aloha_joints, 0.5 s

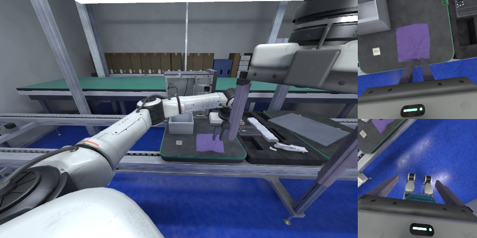R joints 138 -3 -99 69 -42 97 -108, 366 73 348, 0 0 -100, 0 -100 0, 128. L joints 90 35 -84 70 -110 91 78, 630 300 111, 23 21 -95, 69 -72 1, 24. Torso joints 255. Camera 132 67 502, 60 64 -48, 73 -68 0
[1.565, 0.608, -1.469, 1.223, -1.914, 1.594, 1.362, 0.19, 2.402, -0.057, -1.728, 1.210, -0.727, 1.693, -1.890, 1.00, 0.255]

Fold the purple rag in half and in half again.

[1.555, 0.563, -1.486, 1.146, -1.949, 1.554, 1.330, 0.19, 2.401, -0.057, -1.728, 1.210, -0.727, 1.693, -1.890, 1.00, 0.255]
